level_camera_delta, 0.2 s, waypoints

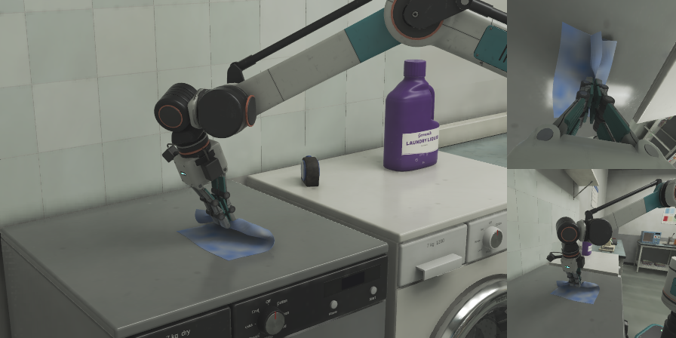R -69 501 1428, 30 93 21, 76 -37 54, 2. Camera 552, 0 27 96, 100 1 0

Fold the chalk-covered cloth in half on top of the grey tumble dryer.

R483513489508500489503
